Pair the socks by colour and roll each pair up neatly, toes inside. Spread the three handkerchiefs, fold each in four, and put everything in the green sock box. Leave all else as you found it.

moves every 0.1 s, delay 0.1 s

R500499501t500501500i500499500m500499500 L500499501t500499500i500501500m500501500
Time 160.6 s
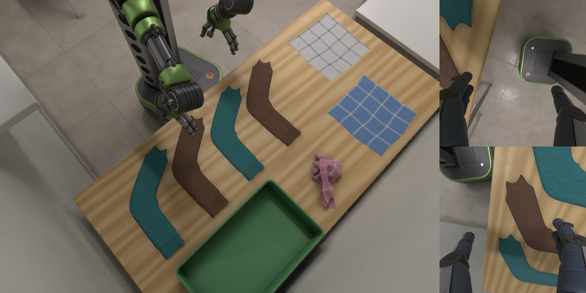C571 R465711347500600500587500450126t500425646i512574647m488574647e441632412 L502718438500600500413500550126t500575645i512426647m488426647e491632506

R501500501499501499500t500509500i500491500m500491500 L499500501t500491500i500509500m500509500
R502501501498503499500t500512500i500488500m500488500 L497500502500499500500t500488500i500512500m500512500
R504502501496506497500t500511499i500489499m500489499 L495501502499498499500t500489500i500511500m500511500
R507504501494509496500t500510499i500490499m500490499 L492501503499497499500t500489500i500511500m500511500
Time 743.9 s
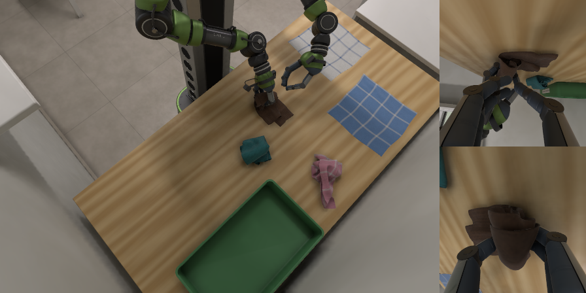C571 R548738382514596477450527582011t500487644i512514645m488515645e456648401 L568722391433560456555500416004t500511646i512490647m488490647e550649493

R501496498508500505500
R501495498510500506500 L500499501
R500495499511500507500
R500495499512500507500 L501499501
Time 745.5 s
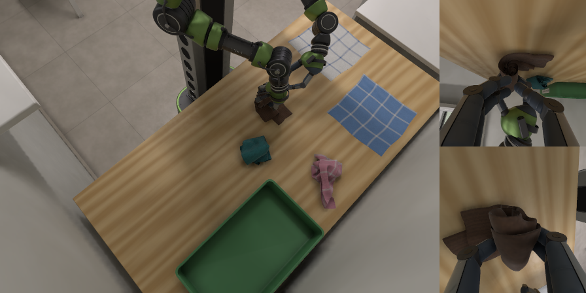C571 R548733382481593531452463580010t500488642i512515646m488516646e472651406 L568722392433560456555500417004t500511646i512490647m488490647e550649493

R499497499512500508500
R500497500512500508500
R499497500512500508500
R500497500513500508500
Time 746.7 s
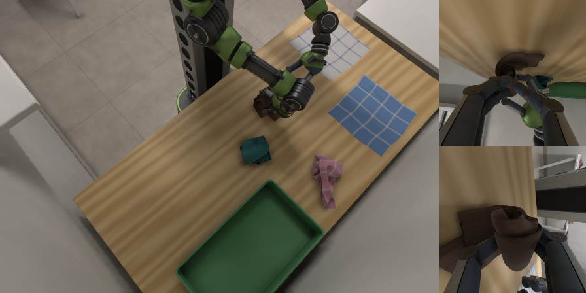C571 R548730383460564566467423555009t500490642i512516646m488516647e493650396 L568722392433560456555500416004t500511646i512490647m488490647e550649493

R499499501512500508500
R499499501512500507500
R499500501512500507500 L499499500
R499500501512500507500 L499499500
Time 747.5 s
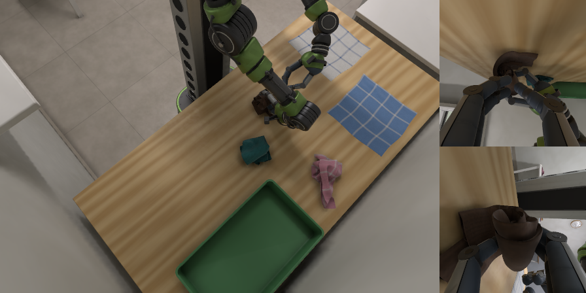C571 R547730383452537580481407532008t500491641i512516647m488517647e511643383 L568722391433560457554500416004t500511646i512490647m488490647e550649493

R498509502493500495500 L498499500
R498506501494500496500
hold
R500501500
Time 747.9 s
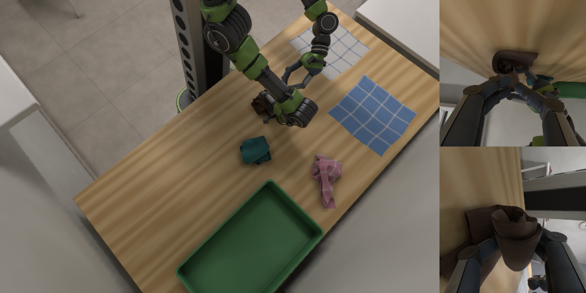C571 R547733383454545577477411538009t500491641i512516647m488517647e508645386 L568721391433560457554500416004t500511646i512490647m488490647e551649493

hold
hold
hold
hold
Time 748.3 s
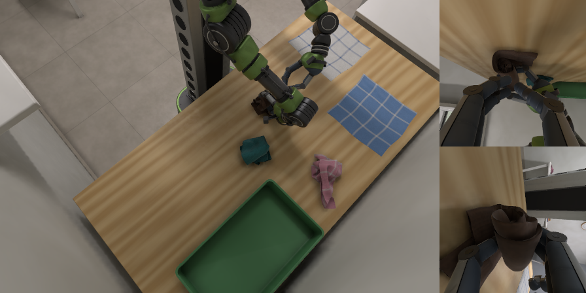C571 R547733383454546576476411539009t500491641i512516647m488517647e507645386 L568722391433560457554500416004t500511646i512490647m488490647e551649493

hold
hold
L498500500
L497500499
L495500498
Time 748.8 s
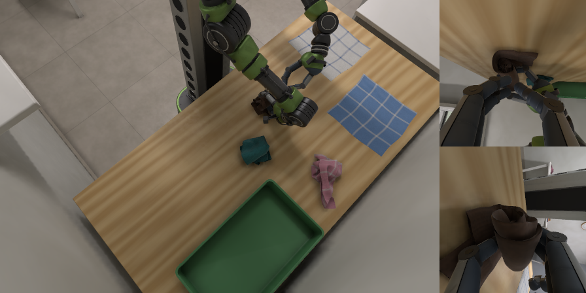C571 R547733383454546576476411539009t500491641i512516647m488517647e507645386 L568721391433560457554500416004t500511646i512490647m488490647e551649493

L494500497
L492500497500499500500
L492500497
L492501498
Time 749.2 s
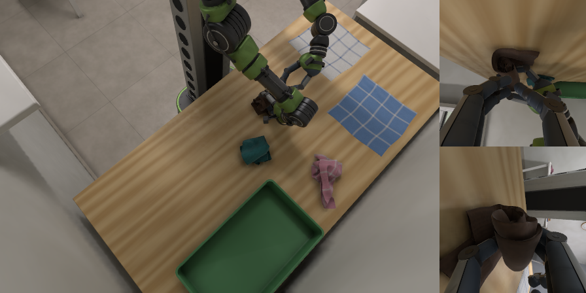C571 R547733383454546576476411539009t500491641i512516647m488517647e507645386 L566722389433560456555500416004t500511646i512490647m488490647e551649494

L493501497
hold
hold
hold
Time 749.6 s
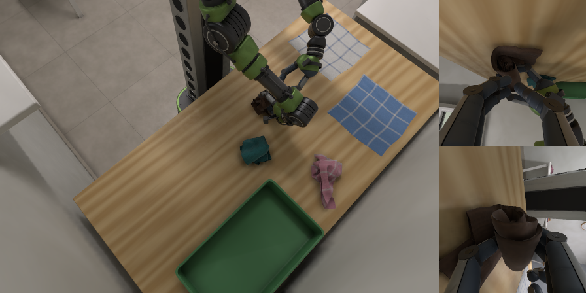C571 R547733383454546576476411539009t500491641i512516647m488517647e507645386 L564722389433560456555500417004t500511646i512490647m488490647e552649494

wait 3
R499496500 L497501500
R499493500499499500500t500507497i500490495m500488495 L496502499
R499493501498499499500t500488503i500507499m500506499 L494503498
R499495502t500472504i500520500m500520500 L494503497
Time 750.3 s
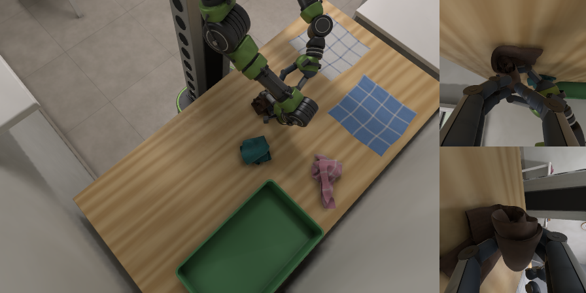C571 R547732383454546576476411539009t500490642i512517647m488517647e507645387 L563723388433560456555500417004t500511646i512490647m488490647e552649494

R499496502498500499500t500471503i500523500m500523500 L494504498
R498496502t500475501m500518500 L495505498
R498497502498500499500t500491500i500508500m500508500 L495506498
R499497502i500502500m500502500 L495506498
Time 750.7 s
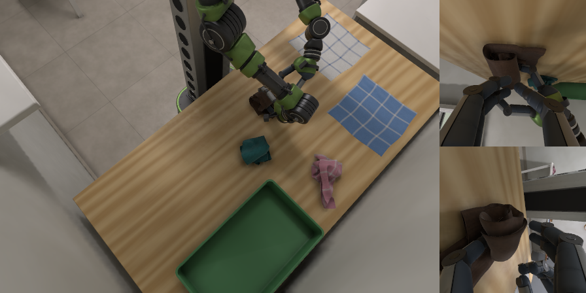C571 R547731383454548575475412541062t500460646i512538646m488539647e503647389 L561724387433560456555500417004t500511646i512490647m488490647e553649493

R499497501498500498500 L496506498
R498497502 L497506498
R498497502498500499500t500501500 L497506498
R498497502498500499500t500501500 L497506498
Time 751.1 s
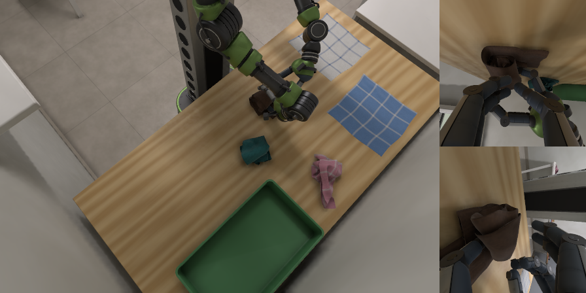C571 R547730384455550574474414543063t500459645i512539646m488539647e502647390 L560726387433560456555500417004t500511646i512490647m488490647e554650493

R498497502498500499500 L497507498
R498497503498500499500 L497507498
L497506498
R498497502498500499500 L497506498
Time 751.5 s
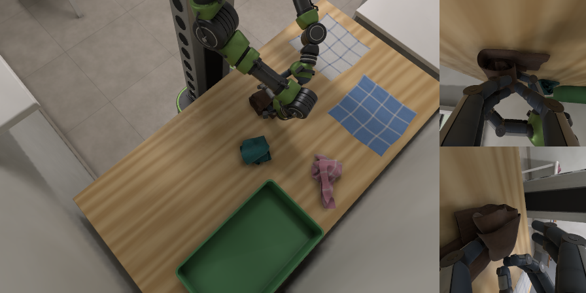C571 R546729384455552573473415545063t500459646i512539646m488539647e499648392 L559729386433560456555500417004t500511646i512490647m488490647e555650491

R498497502 L497504498
R498497502498500499500 L498503499
R499498502499500499500 L498502500
hold
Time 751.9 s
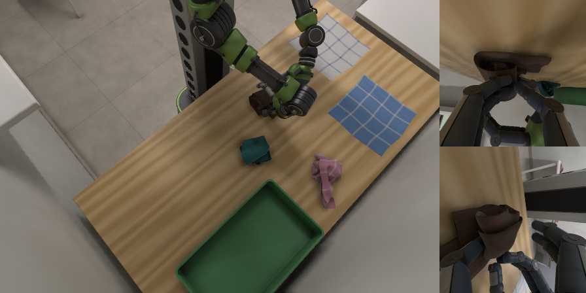C571 R546728385456554571472416547063t500459646i512539646m488539647e497649393 L559730385433560456555500417004t500511646i512490647m488490647e555650490

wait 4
Rt500501500
hold
hold
hold
R500498500499500499500t500497500i500503500m500503500
R500496500497500498500t500487500i500512500m500512500
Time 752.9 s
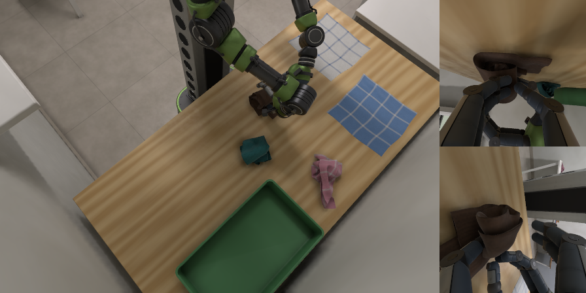C571 R546728385456555571472416547063t500460646i512539646m488539647e497649394 L558731385433560456555500417004t500511646i512490647m488490647e555650490

R501496499496500497500t500482499i500514500m500514500
R501496498495500497500t500483499i500511500
R502497497494500496500t500494500
R503497496493500495500t500501500
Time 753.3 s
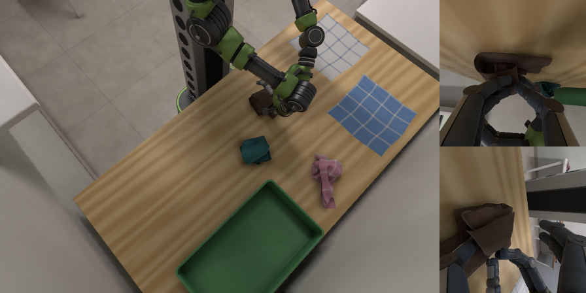C571 R547727384458559569469420551093t500442645i512553647m488553647e495649395 L558731385433560456555500417004t500511646i512490647m488490647e555650490

R502498496492500495500
R501498497491500494500
R500498498490500494500t500501500
R500498499488500493500
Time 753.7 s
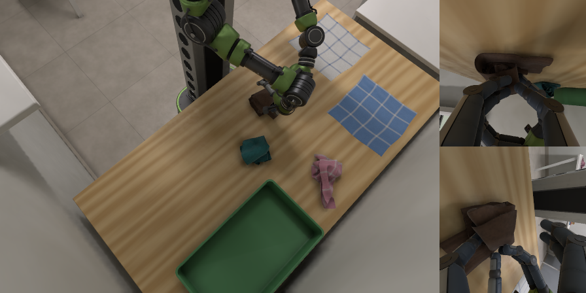C571 R548727383462568562464427558092t500444645i512554647m488553647e491650397 L558731385433560456555500417004t500511646i512490647m488490647e555650490

R499500500487500492500
R499501501486500491500
R498503502485500490500
R498504502483501490500
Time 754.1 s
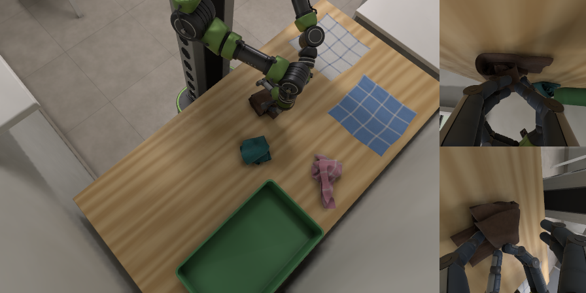C571 R548727382470582549457443570092t500444645i512554647m488553647e481651403 L558731385433560456555500417004t500511646i512490647m488490647e555650490

R497506503483501489500
R497506504482500489500
R497507504483500489500
R497506504483500489500
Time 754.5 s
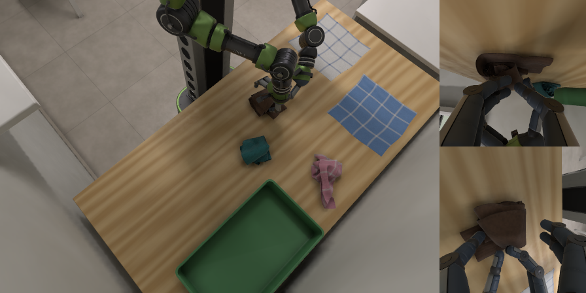C571 R547730383481593530452464580092t500444645i512554647m488553647e470650407 L558731385433560456555500417004t500511646i512490647m488490647e555650490

R498507504484500489500
R497507504484500490500
R498506503485500491500
R498505503487500491500
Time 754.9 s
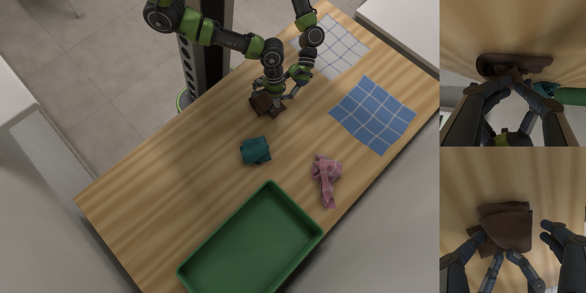C571 R547732383492599512449486585092t500444645i512554647m488553647e461649407 L558731385433560456555500417004t500511646i512490647m488490647e555650490

R499504502489500493500
R498504502491500494500
hold
hold
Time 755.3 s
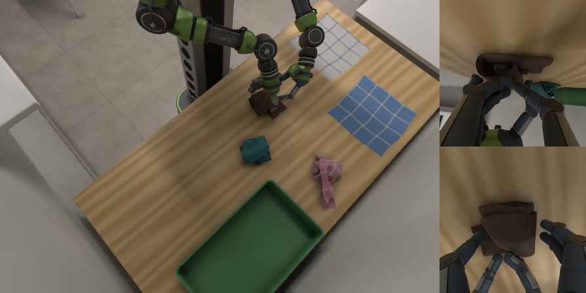C571 R547734383499600501448499586092t500444645i512554647m488553647e458648406 L558731385433560456555500417004t500511646i512490647m488490647e555650490

hold
hold
R500502501497500498500
R500505501493499497500
R499507501491499495500
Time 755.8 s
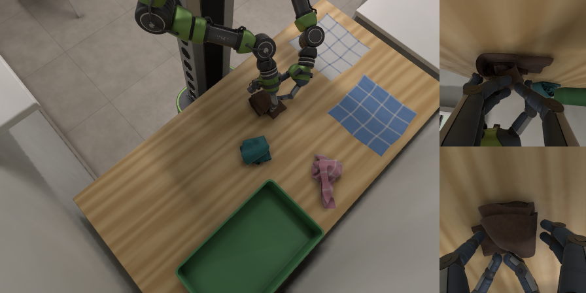C571 R547734383501600500448501586092t500444645i512554647m488553647e457648405 L558731385433560456555500417004t500511646i512490647m488490647e555650490

R500507501492500495500
R499506501493500496500
R500505501495500497500
R500503501497500498500
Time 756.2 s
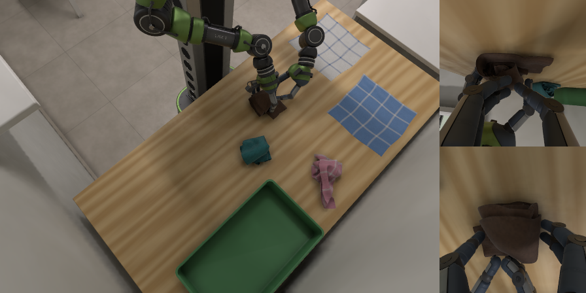C571 R547736383506599490448512585092t500444645i512554647m488553647e456648403 L558731385433560456555500417004t500511646i512490647m488490647e555650490

hold
hold
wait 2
R499500501t500505500i500496500m500496500
R499501501t500513500i500488500m500489500
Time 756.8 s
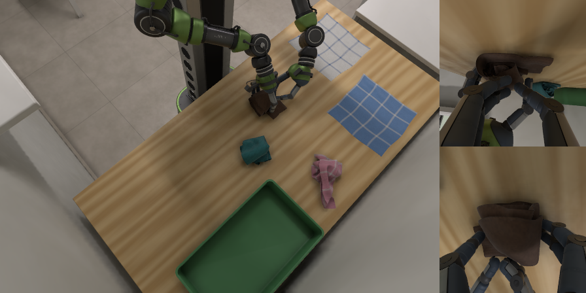C571 R547737383507599487449515584092t500444645i512554647m488553647e456648403 L558731385433560456555500417004t500511646i512490647m488490647e555650490

R499502501501500500500t500513500i500488500m500489500
Rt500513500i500488500m500488500
R499501501501500501500t500512500i500488500m500488500
R499501501501500501500t500512500i500488500m500488500
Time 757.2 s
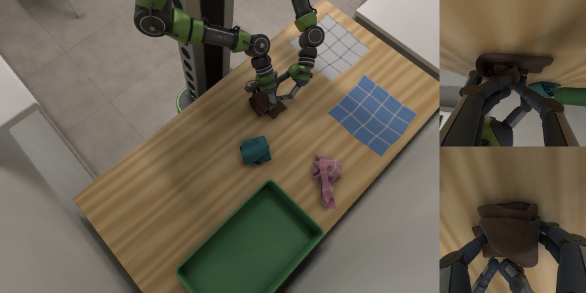C571 R547738383507599488449514585067t500458645i512542647m488543647e456648403 L558731385433560456555500417004t500511646i512490647m488490647e555650490

R499501501501500501500t500512500i500488500m500488500
R499501500501500501500t500512500i500488500m500488500
Rt500512500i500488500m500487500
R499500501t500504499i500496499m500496499
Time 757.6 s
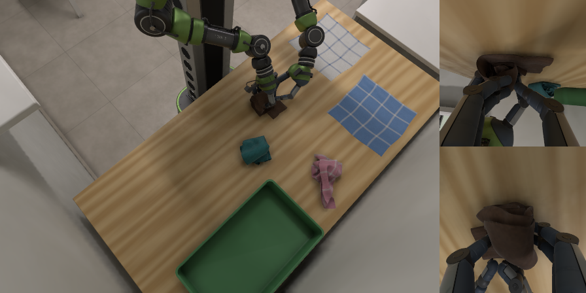C571 R547738384506599490448512585036t500474646i512526647m488527647e456648403 L558731385433560456555500417004t500511646i512490647m488490647e555650490

Rt500514495i500489497m500488497
R499500501499500499500t500523491i500482494m500481494
R499500501t500525489i500481493m500480493 L500498501
R499500501499500499500t500518492i500484495m500484494 L502496501
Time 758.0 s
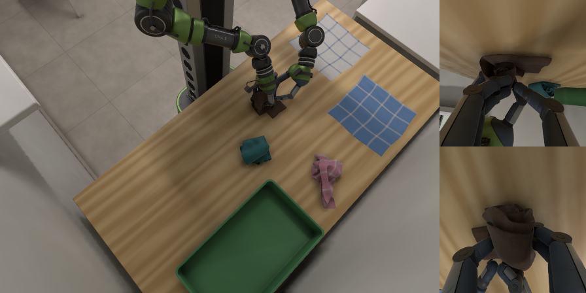C571 R546738384506599489448513585014t500486642i512517645m488517645e456648403 L558731385433560456555500417004t500511646i512490646m488490647e555650490

R499500501499500499500t500515494i500487496m500486495 L503493503
R499500501498500499500t500512496i500489497m500488497 L504492503
R500500501498500499500t500511496i500490497m500490497 L505491504
R500500500498500499500t500510496i500491497m500491497 L506490504
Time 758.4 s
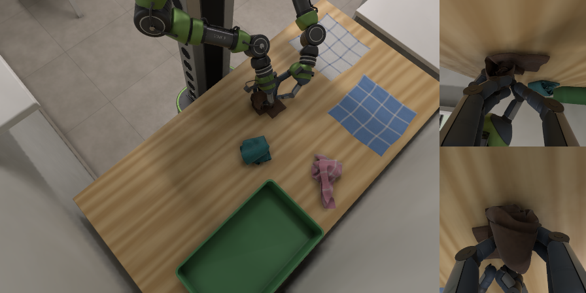C571 R546738384507599488449514585013t500486643i512516645m488517645e456648403 L559729385433560456555500417004t500511646i512490646m488490647e555650491

R501500499498500498500t500509498i500492498m500492498 L507490505
R502500498497500498500t500507498i500493498m500493498 L507491506
R502500498497500498500t500507498i500494498m500494498 L508492506
R502500497497500498500t500506499i500495499m500495499 L508492506
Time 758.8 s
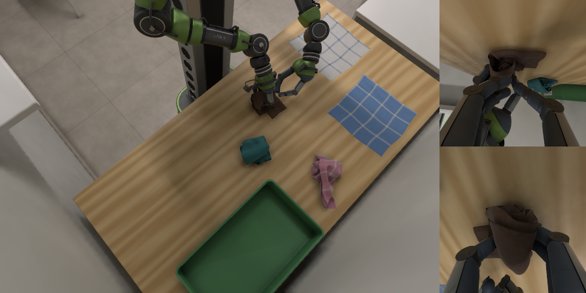C571 R547738383509599486449517584015t500485644i512517646m488517646e456648402 L562726387433560456555500417004t500511646i512490646m488490647e553650492

R502500497497500498500t500504499i500496499m500496499 L508492505
R502500497496500498500t500503499i500497499m500497499 L508492506
R501500498496500497500t500502499i500497499m500497499 L508493506
R501500498496500497500t500501500i500498500m500498500 L508494506
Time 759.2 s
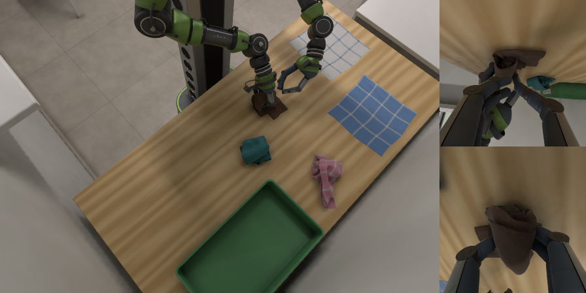C571 R548738382511598481450522583017t500484644i512518646m488518646e456648402 L565723389433560456555500417004t500511646i512490646m488490647e551649493

L507495505
L505496504
L503498503
Ri500498499m500498499
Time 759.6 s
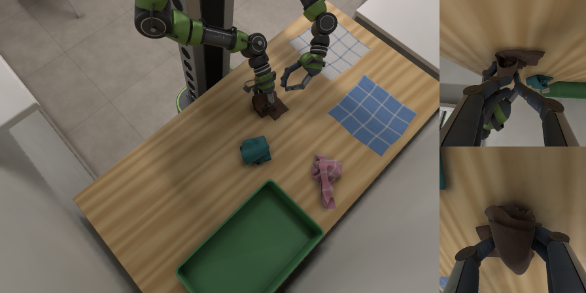C571 R548738382514597478450526583019t500482645i512518647m488519647e456648401 L567721390433560456555500417004t500511646i512490646m488490647e551649493

Rt500501500i500499500
Rm500499500
hold
Rt500501500
hold
hold
hold
hold
R499501500t500501500
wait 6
Rt500504499i500497499m500497499
R500501500t500512495i500491497m500491497
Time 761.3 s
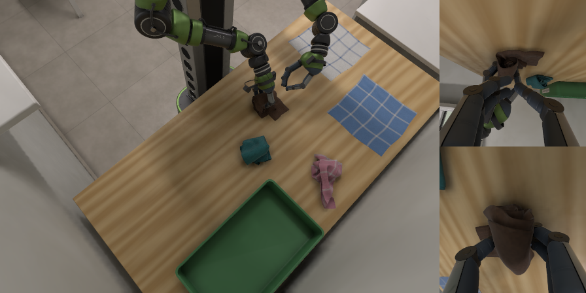C571 R548738382514597479450525583021t500481646i512519647m488519647e456648401 L568721391433560456555500417004t500511646i512490646m488490647e551649493

Rt500520491i500484494m500484494
Rt500524488i500481492m500481492
hold
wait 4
R500498500501500502500 L500500500500500499500
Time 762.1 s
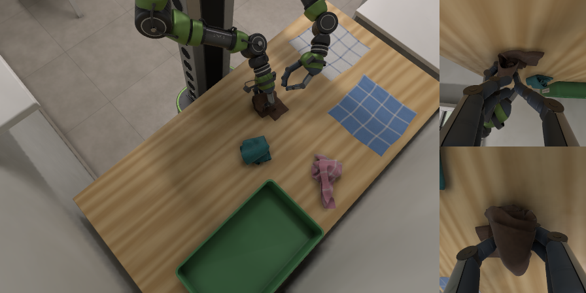C571 R548738381514597478450525583012t500486644i512515645m488515645e456648401 L568721391433560456555500417004t500511646i512490646m488490647e551649493

R500497499503500503500
R501495499507500505500
R500495499509500506500
R500494499511500507500
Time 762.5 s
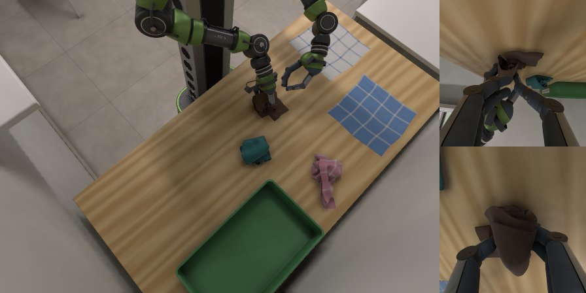C571 R548738381510598483449519584012t500486643i512515645m488515645e456648402 L568721390434561456555500417004t500511646i512490646m488490647e551649493

R500494499511500507500 L500500501
R501495499512499507500
R501495500512499507500t500520490
R501495500513500508500
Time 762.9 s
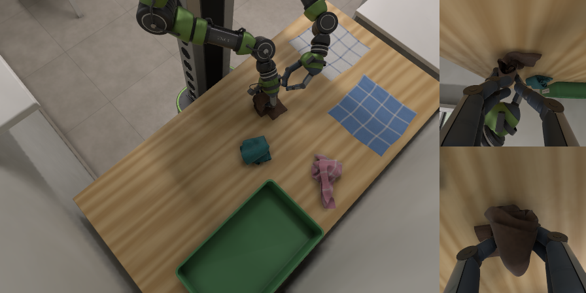C571 R548736381501600497448503585011t500487643i512515645m488516645e458648405 L568722391434561456555500417004t500511646i512490646m488490647e551649493

R500495499513500508500
R500496499513500508500
R500496499512500508500
R500496500512500508500
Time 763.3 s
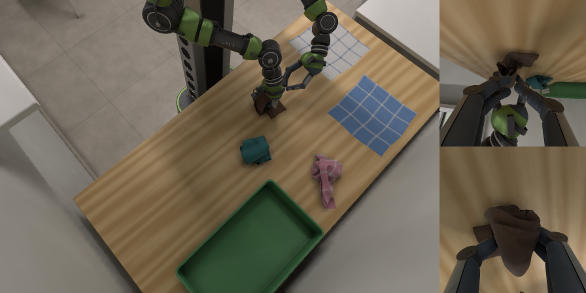C571 R548735381492599512448485584011t500487642i512515645m488516646e463649407 L568722391434561456555500417004t500511646i512490646m488490647e551649493

R500496500512500508500
R500496500513500508500
R500497500513500508500
R500497500513500508500
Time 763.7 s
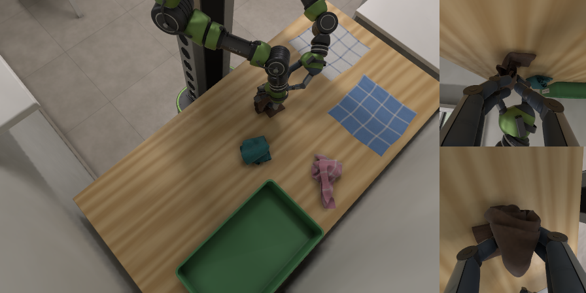C571 R548733381483595527451468581010t500488642i512515645m488516646e469650407 L568722391434561456555500417004t500511646i512490646m488490647e551649493

R500497500512500508500
R500497500512500508500t500518492
R500497500512500508500
R500497500513500508500
